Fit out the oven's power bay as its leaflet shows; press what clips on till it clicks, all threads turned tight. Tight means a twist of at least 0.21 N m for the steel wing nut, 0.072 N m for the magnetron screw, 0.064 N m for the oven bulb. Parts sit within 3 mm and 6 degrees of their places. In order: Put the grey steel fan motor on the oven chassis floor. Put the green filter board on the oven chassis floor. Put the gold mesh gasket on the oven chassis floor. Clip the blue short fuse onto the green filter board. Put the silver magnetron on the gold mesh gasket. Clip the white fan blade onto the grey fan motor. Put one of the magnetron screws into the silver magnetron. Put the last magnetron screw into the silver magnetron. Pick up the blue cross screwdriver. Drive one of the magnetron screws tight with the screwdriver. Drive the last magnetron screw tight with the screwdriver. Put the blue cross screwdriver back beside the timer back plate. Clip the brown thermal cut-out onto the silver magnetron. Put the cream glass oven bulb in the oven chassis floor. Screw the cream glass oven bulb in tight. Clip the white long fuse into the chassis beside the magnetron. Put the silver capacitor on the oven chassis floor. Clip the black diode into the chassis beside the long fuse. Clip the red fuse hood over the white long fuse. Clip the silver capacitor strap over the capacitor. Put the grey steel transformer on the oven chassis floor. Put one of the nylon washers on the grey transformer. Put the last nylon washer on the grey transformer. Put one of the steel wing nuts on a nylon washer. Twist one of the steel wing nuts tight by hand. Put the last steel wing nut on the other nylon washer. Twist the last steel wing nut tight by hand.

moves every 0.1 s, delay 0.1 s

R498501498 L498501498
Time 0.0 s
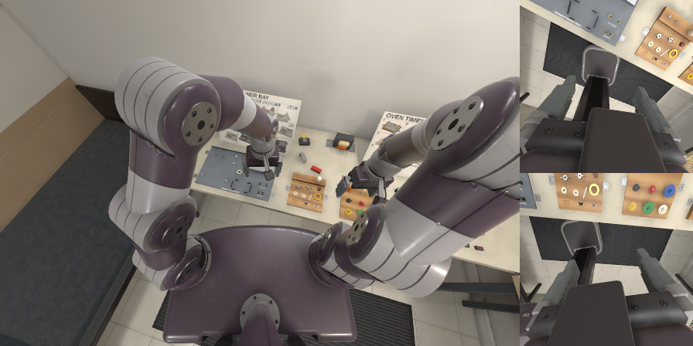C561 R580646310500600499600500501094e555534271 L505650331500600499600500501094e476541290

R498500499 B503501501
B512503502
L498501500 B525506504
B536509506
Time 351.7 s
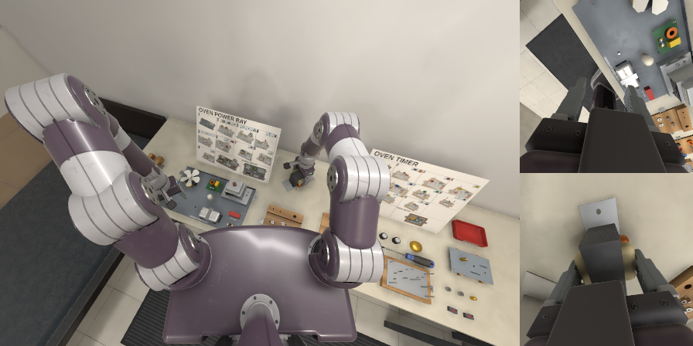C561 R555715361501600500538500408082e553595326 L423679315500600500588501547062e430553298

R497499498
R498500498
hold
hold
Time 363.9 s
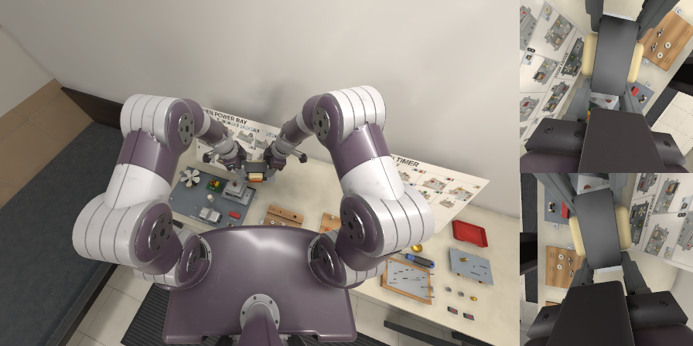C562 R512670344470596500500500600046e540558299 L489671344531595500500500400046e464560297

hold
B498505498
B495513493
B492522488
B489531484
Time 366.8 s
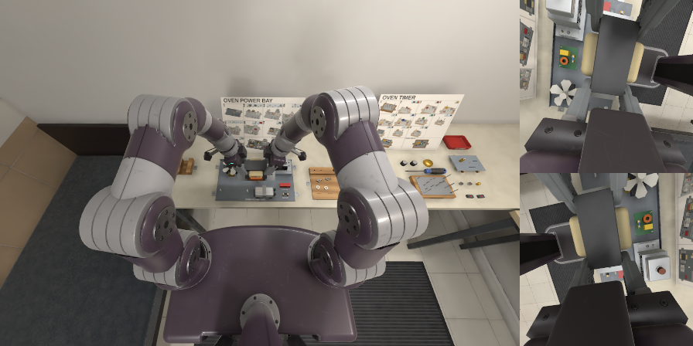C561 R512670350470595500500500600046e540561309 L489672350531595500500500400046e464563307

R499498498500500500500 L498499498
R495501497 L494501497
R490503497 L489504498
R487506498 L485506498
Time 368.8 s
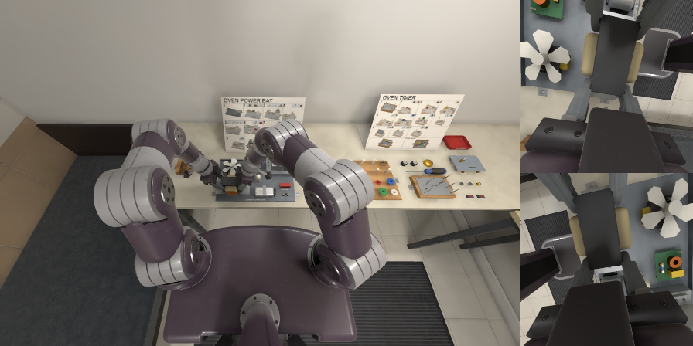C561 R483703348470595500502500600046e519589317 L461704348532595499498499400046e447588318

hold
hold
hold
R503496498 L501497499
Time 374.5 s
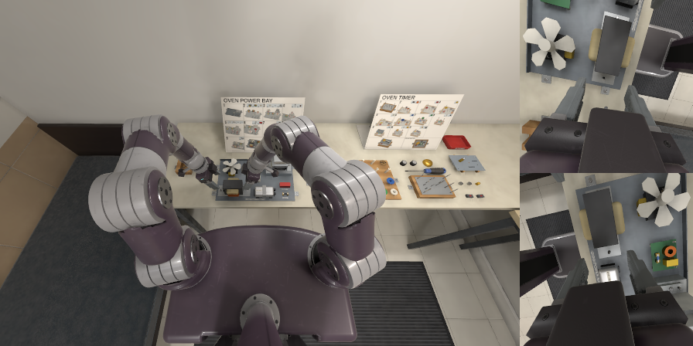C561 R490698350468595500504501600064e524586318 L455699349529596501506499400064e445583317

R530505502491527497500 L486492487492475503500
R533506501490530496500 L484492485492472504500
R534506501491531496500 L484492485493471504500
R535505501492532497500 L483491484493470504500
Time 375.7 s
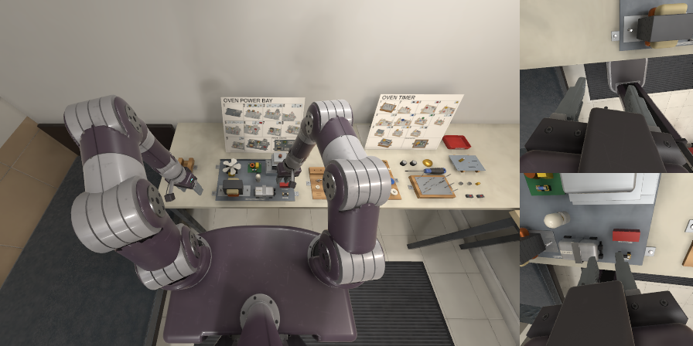C561 R532704353483598500598517510029e544583329 L434686331510599501598490481064e438565308

R534506500495532497500 L483492485497469504500
R534506501495532496500 L484492484498471504500
R533506501496532496500 L485493485498473504500
R533506500497532496500 L487494488499477504500
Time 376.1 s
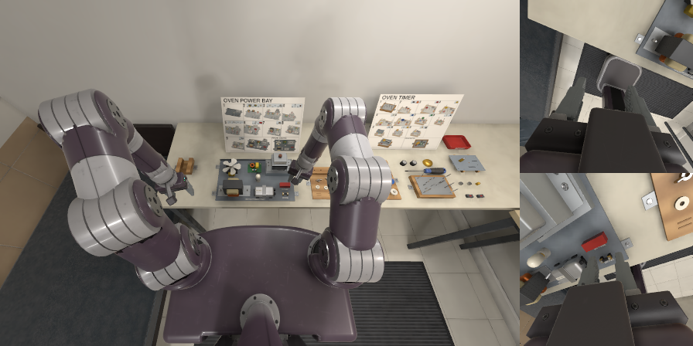C561 R547706353487599500592512462029e552584332 L427682325504600501597496526064e435560305

R534505500497532496500 L490495491499482503500
R533505501497532496500 L494497493499488502500
R531506501497532496500
R529506501498532496500
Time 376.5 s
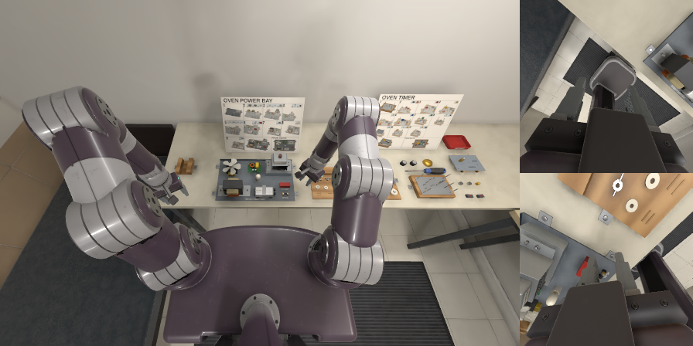C561 R561708354492600500563505423029e561585334 L423680322500600500588500548064e433557303

R526505500499532496500
R526506500499531497500
R529508500499526497500
R528510501500521497500
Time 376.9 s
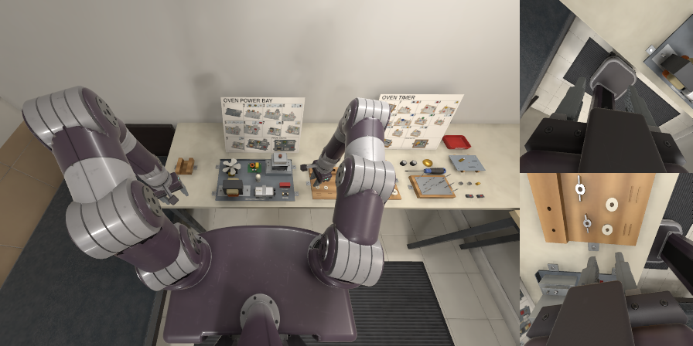C561 R573710355497600500521500402029e568587335 L423680322500600500588500548064e433557303

R520510500500516498500
R511508500500511498500
L499501499
hold
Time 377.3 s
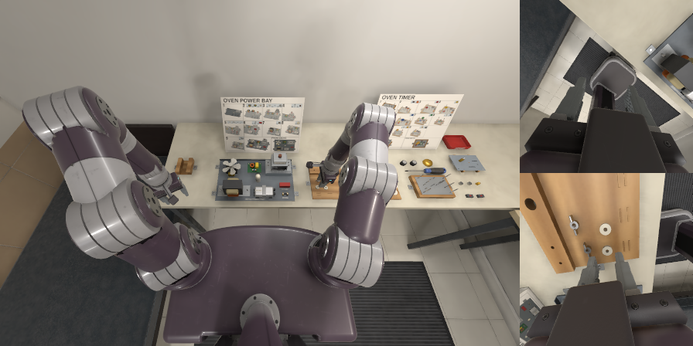C561 R580714355500600500500500400029e573591335 L423680322500600500588500547064e433557302

R499500499501500500500
hold
hold
hold
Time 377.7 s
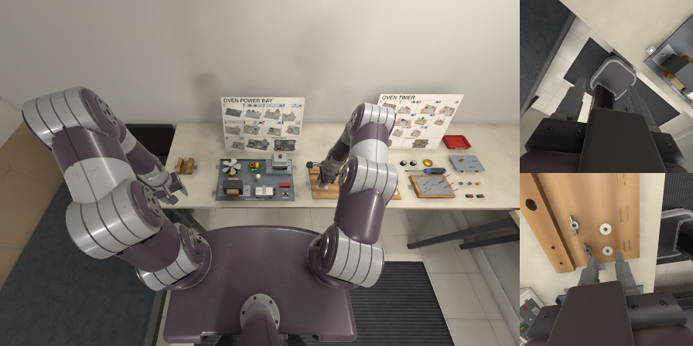C561 R580713355500600500500500400029e574591335 L423680322500600500588500547064e433557303

hold
R500501499
R501501499 L501501500
hold
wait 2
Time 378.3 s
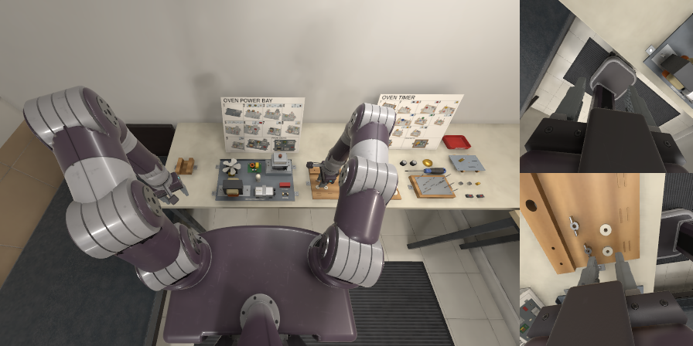C561 R580714355500600500500500400029e574591335 L423680322500600500588500547064e433557303

R499508499
R498515498
R498517498
R498517498500500499500
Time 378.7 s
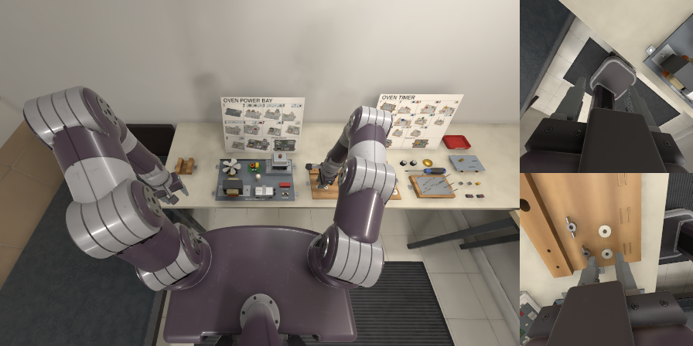C561 R579718355500600500500500400029e574596336 L423680322500600500588500547064e433557303

R499516499
R499514499500500500500
R500510499
R500507499
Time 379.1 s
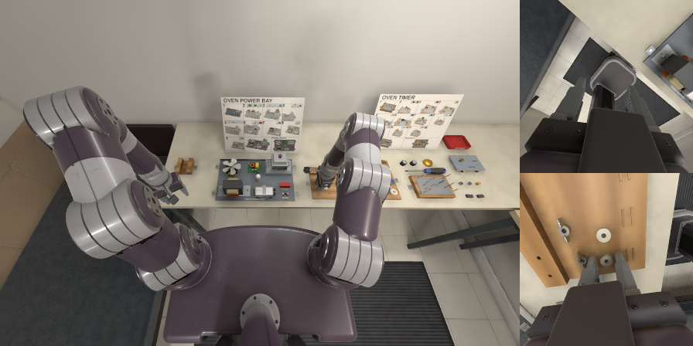C561 R579724355500600500500500400029e574601337 L423680322500600500588500547064e433557303

R500504499
R500502499
hold
R500501499500500500471
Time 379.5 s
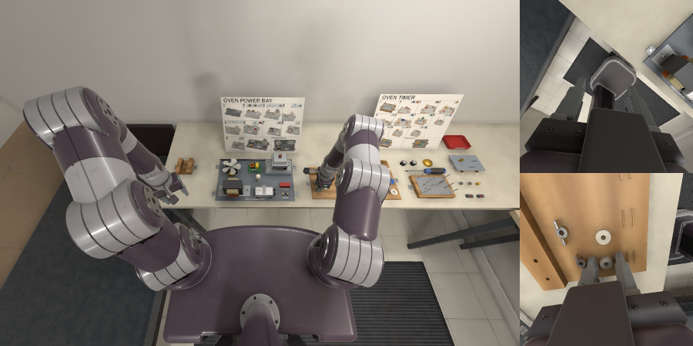C561 R579725355500600500500500400029e574602337 L423680322500600500588500547064e433557303

hold
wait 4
L499501498
R500498499 L498501498
R497490499
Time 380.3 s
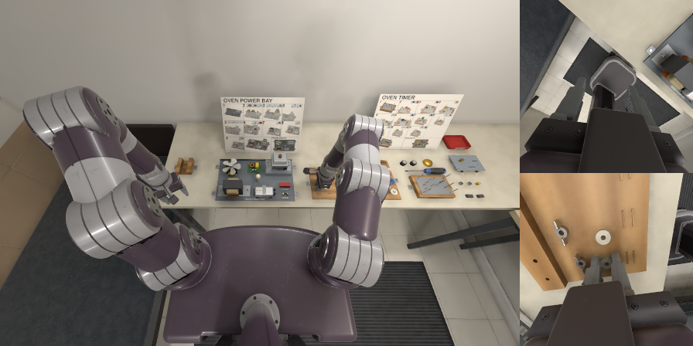C561 R579725355500600500500500400019e574602337 L423680322500600500588500547064e433557303

R491481499
R475478499
R459480498
R450482497
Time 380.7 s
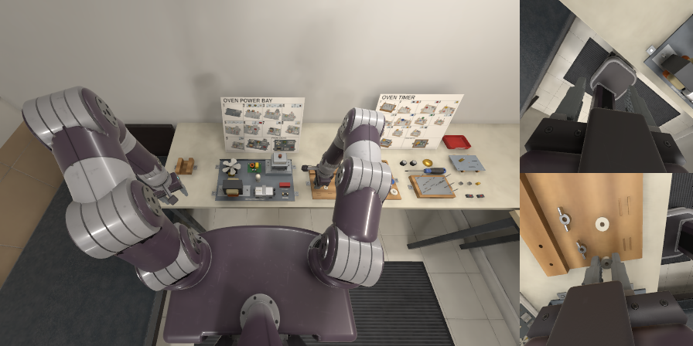C561 R574718355500600500500500400019e569595337 L422680322500600500588500547064e433557303

R447482497
R446482497
R446483496
R446483497
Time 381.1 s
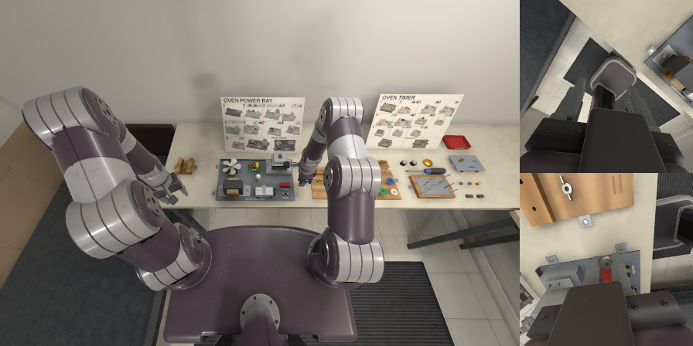C561 R552710354501600500500500400019e552587336 L423680322500600500588500547064e433557303

R445483497
R445483497
R446483497
R446482497
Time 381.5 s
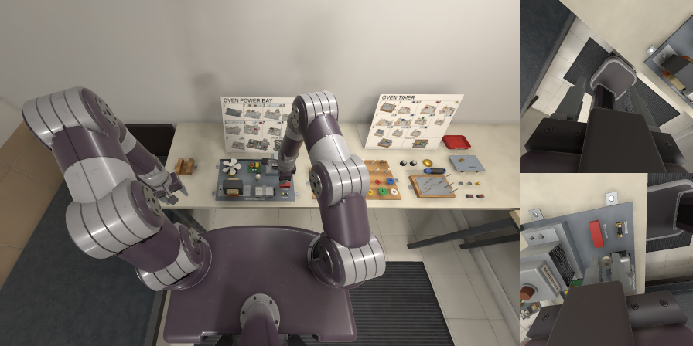C561 R529702353501600500500500400019e533580332 L423680322500600500588500547064e433557303

R445482497
R445483497
R446483497
R447483496 L501500499
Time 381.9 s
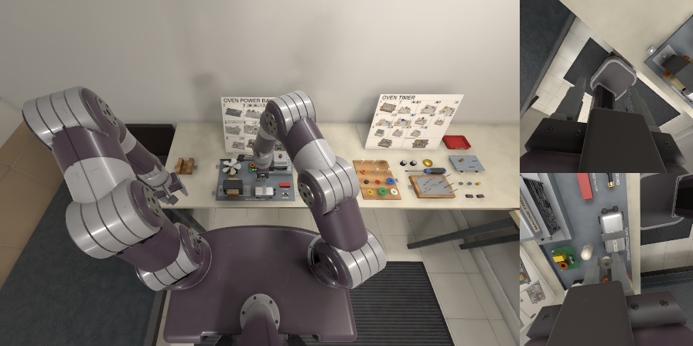C561 R505694352501600500500500400019e519576325 L423680322500600500588500547064e434557303

R446482497499500502500
R446482497
R446483497
R446485496
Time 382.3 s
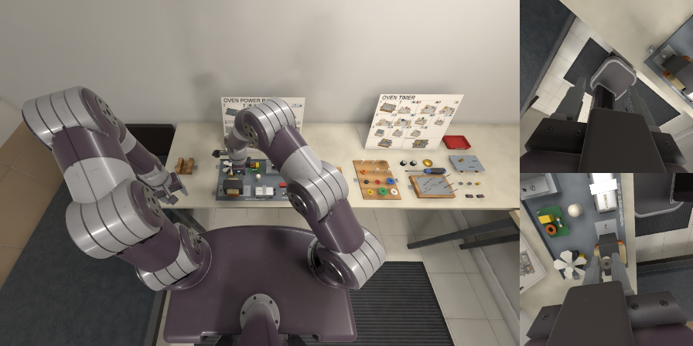C561 R482686352501600500500500400019e508576318 L423680322500600500588500547064e434557303

R447491496
R454509497
R463529497
R478546498
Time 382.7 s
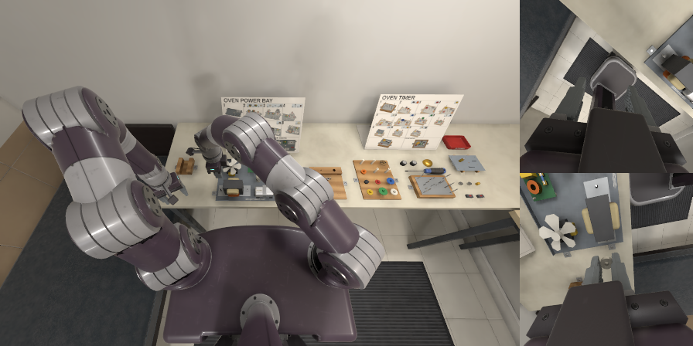C561 R460683351501600499500499400019e498583314 L423680322500600500588500547064e434557303

R492554499
R500554500
R502549500
R502539499
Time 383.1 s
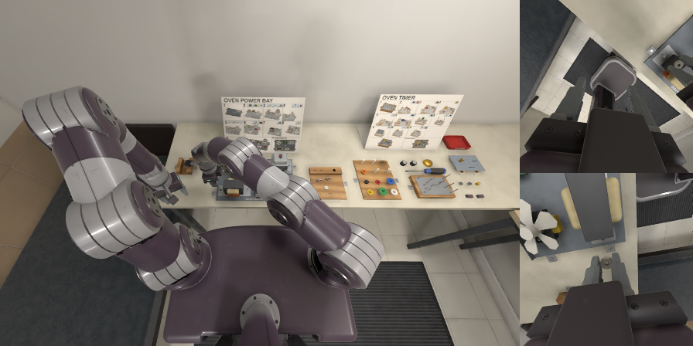C561 R454704350501600499500499400019e493604315 L423680322500600500588500547064e434557303

R502528499
R502516500
hold
R501501500500500500500
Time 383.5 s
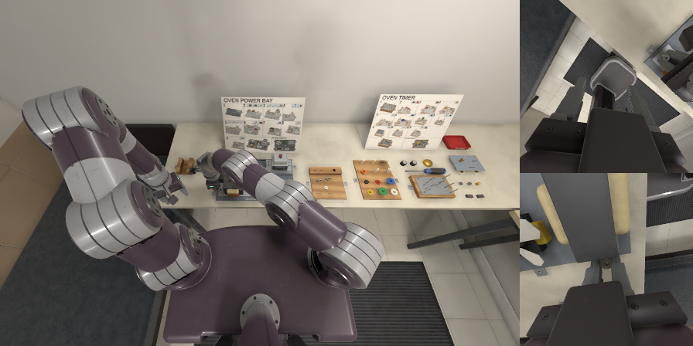C561 R454716350500600499500499400019e493615315 L423680322500600500588500547064e434557303

R501500499
hold
hold
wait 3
R502500499 L502500499
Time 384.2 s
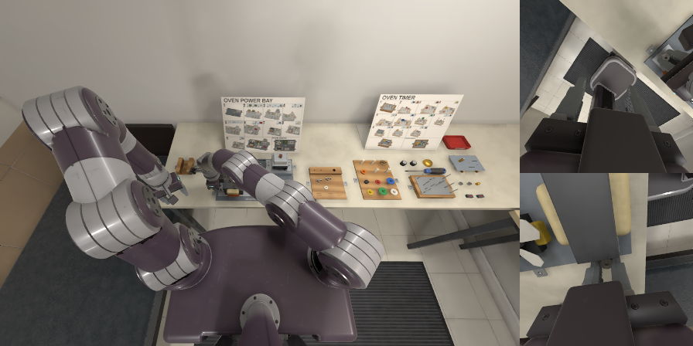C561 R454717350500600499500499400019e493615315 L423680322500600500588500547064e434557303

hold
hold
hold
R502502500
R503503501
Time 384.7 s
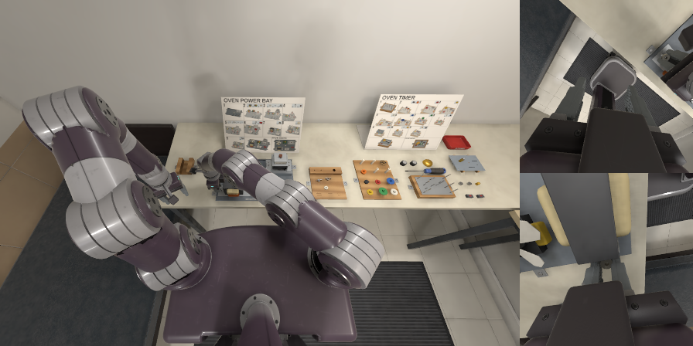C561 R454717350500600499500499400019e493615315 L423680322500600500588500547064e434557303

R504504501
R504504501
R504504500
R503504500
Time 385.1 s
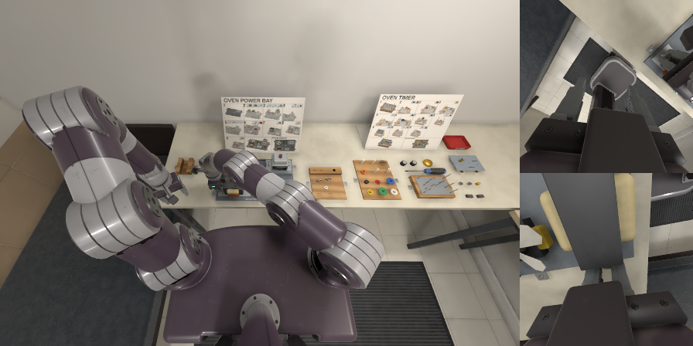C561 R455718351500600499500499400019e493616316 L423680322500600500588500547064e434557303

R503504500
R502505500
R502506499
R501506499
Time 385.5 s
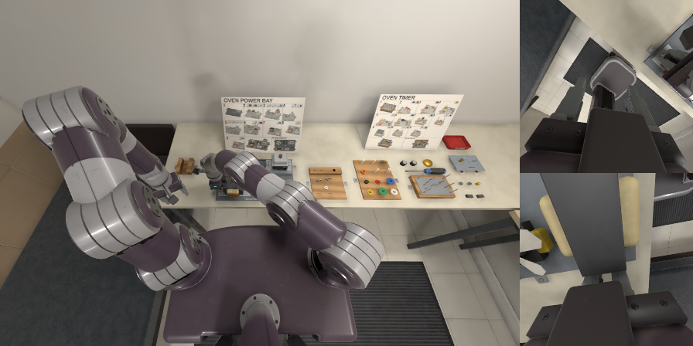C561 R456720352500600499500499400019e494618316 L423680322500600500588500547064e434557303

R501500499
hold
hold
hold
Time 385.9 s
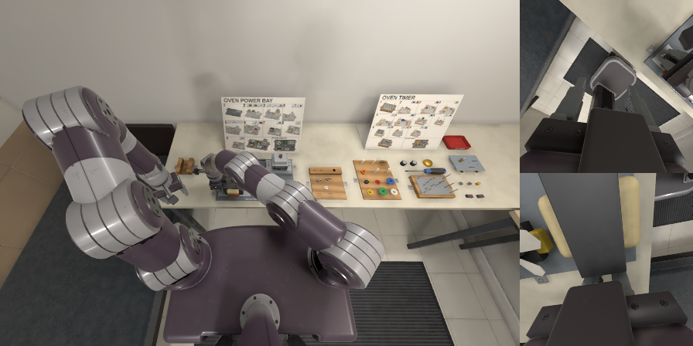C561 R456720352500600499500499400019e494618316 L423680322500600500588500547064e434557303

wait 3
R501501499
hold
hold
R500501500
hold
R500501499
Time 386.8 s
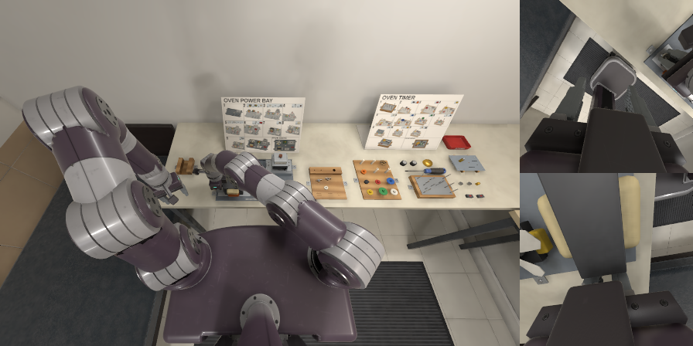C561 R456720352500600499500499400019e494618316 L423680322500600500588500547064e434557303

hold
R501501499
R502503499
R502504499
R501505499
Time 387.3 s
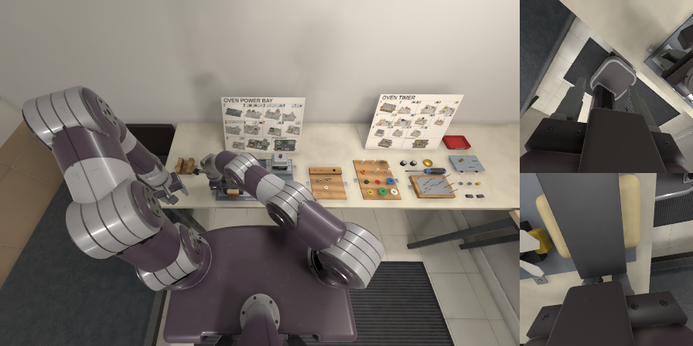C561 R456721351500600499500499400019e494619316 L423680322500600500588500547064e434557303

R501506499
R501506499
R501505500
R501505500
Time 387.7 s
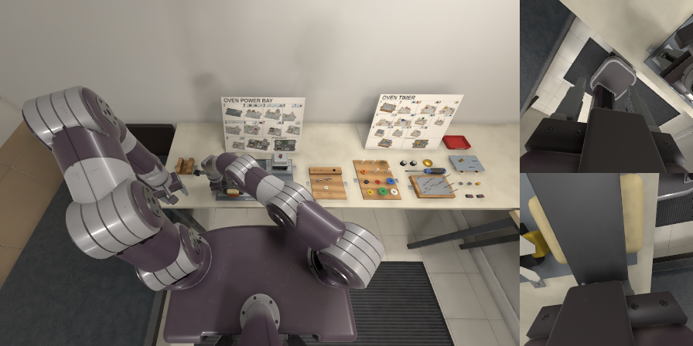C561 R456723351500600499500499400019e494621316 L423680322500600500588500547064e434557303

R501505499
R501505499
R501505499
R501504499
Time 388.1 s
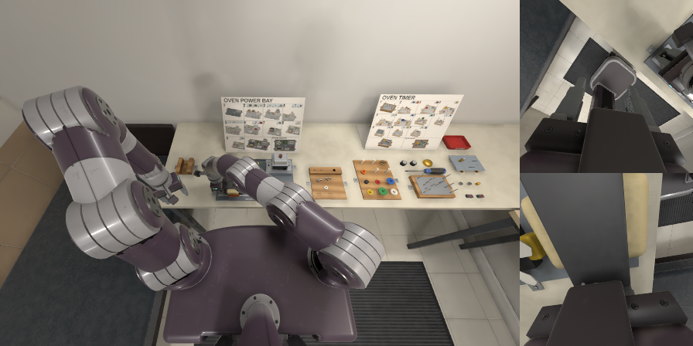C561 R456725352500600499500499400019e494624316 L423680322500600500588500547064e434557303

R501500499
hold
hold
hold
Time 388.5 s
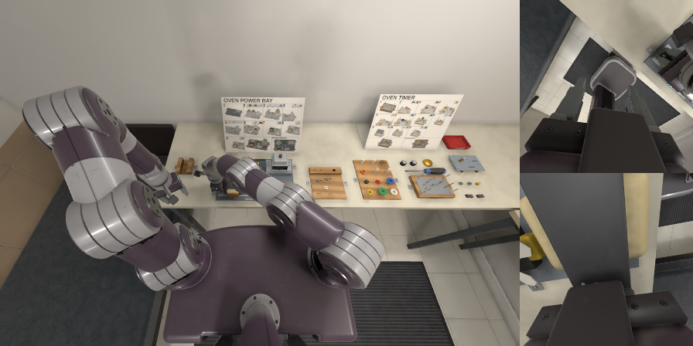C561 R456725352500600499500499400019e494624316 L423680322500600500588500547064e434557303

hold
hold
R501501499500500500513
hold
hold
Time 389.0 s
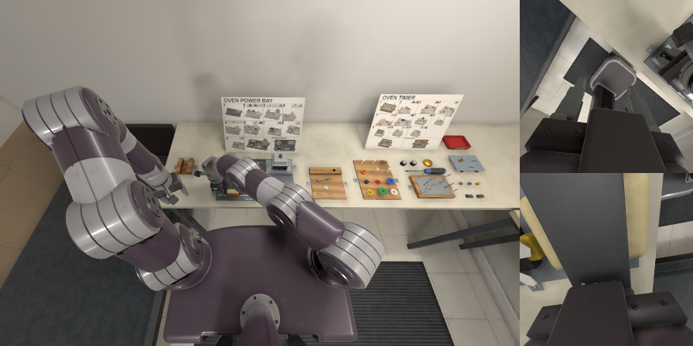C561 R456725352500600499500499400030e494624316 L423680322500600500588500547064e434557303

hold
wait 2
R501498499
R501489499
R500477500
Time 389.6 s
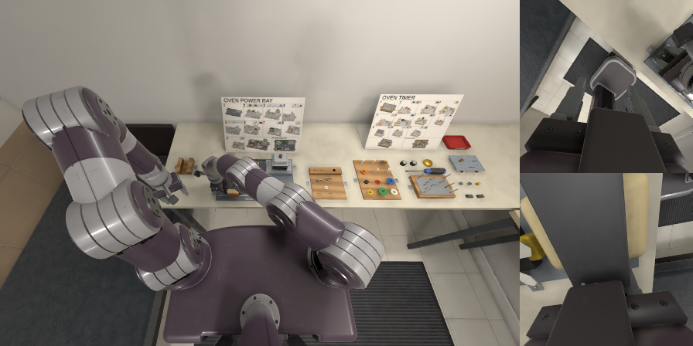C561 R456724351500600499500499400032e494623316 L423680322500600500588500547064e434557303

R500464500
R501455499
R502449499
R507450500500498500506
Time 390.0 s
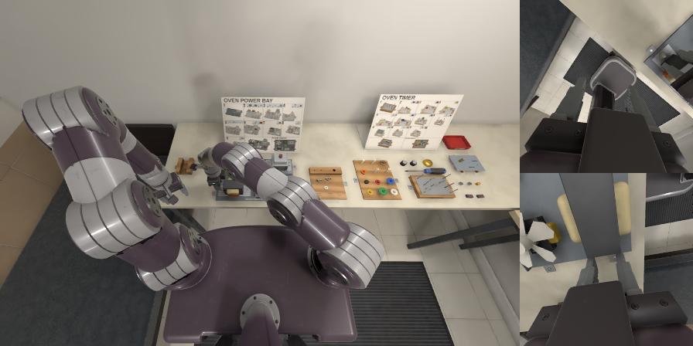C561 R456708351500600500500500400032e494608316 L423680322500600500588500547064e434557303

R525466500500489499500
R543485500500478499500
R554499501500473500500
R557505502500472500500
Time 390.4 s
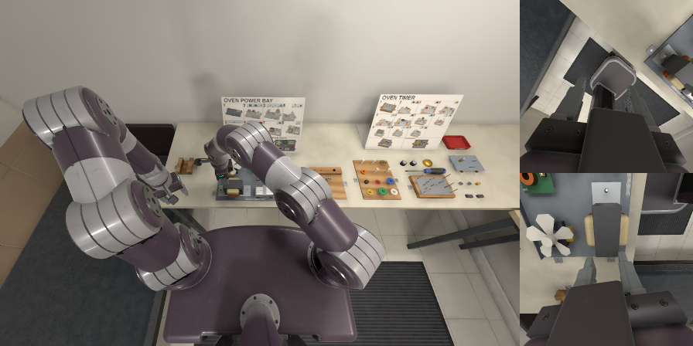C561 R469696352500600500521501402038e499589317 L423680322500600500588500547064e434557303

R558507501500472499500
R557507500500472499500
R556508501500472499500
R557508501500472499500
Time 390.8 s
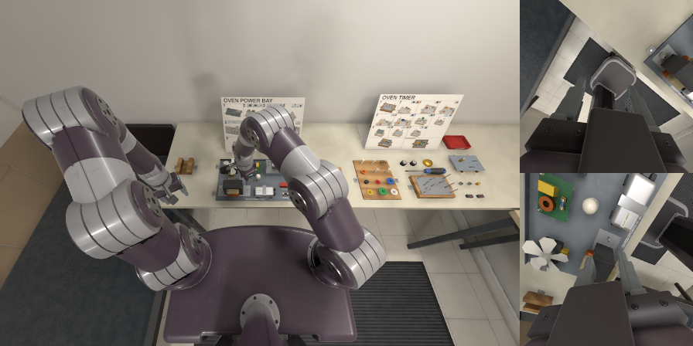C561 R496699352499600500564500423038e514582324 L423680322500600500588500547064e434557303

R557507501500473499500
R558508501500473499500
R558508501500472499500
R557508500500472499500
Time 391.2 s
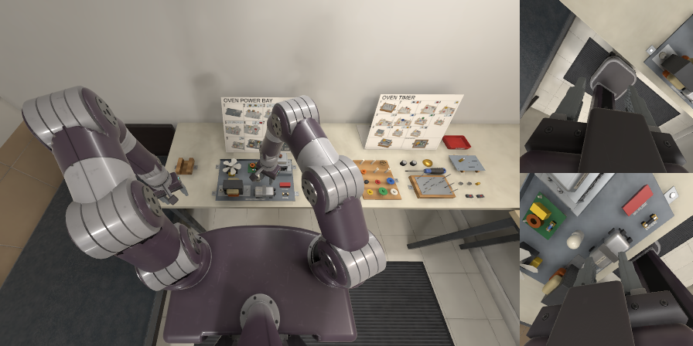C561 R517701353499600499587500451038e524581328 L423680322500600500588500547064e434557303

R557507501501472499500
R557508500501472499500
R558508500500472499500
R558508500500472499500
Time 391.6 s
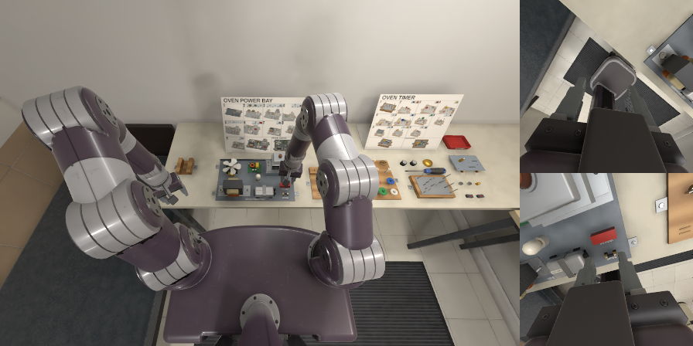C561 R540704353500600500600500491038e541582332 L423680322500600500588500547064e434557303

R558508501500472499500
R558508501500472499500
R557508501501472499500
R556508500501473499500
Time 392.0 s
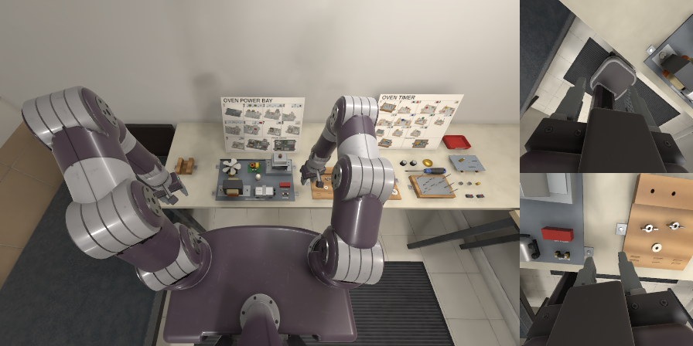C561 R567708354499600500593501537038e564585333 L423680322500600500588500547064e433557302

R553509500500474499500
R547511500500476499500
R536512500501482499500
R524511500501488499500
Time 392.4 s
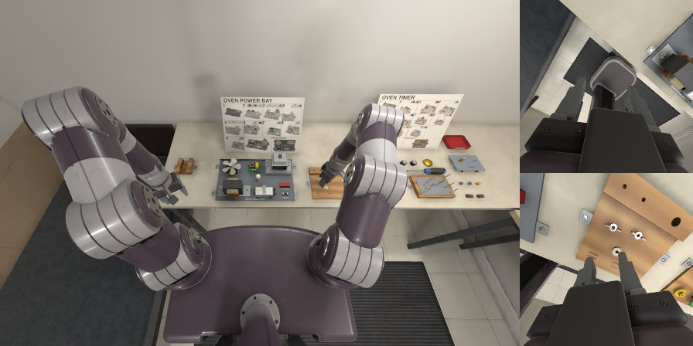C561 R585711354499600500576501564038e576589332 L423680322500600500588500547064e433557303

R512507499500493499500
hold
hold
hold
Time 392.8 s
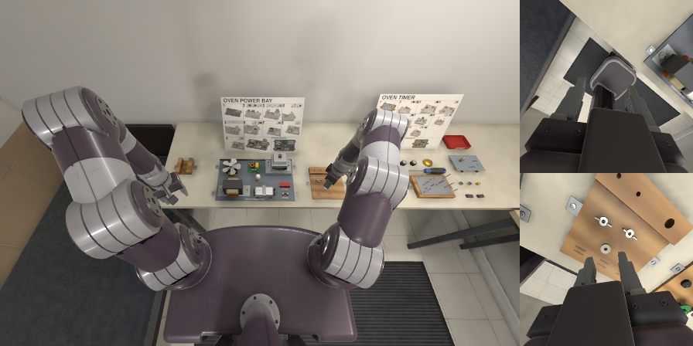C561 R590713354500600500570500571038e580592331 L423680322500600500588500547064e433557302

hold
hold
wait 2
R499501499
hold
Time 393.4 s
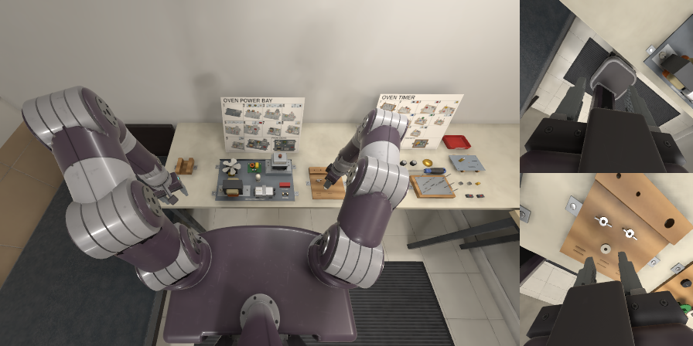C561 R590713354500600500571500571038e580592331 L423680322500600500588500547064e433557303

hold
hold
R500507499
R500514499
R500518500
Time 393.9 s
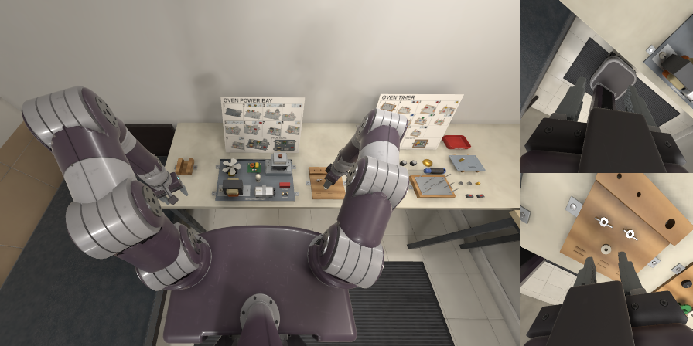C561 R590714354500600500571500571038e580594331 L423680322500600500588500547064e433557303

R499518500
R499516499
R500514499
R500511499
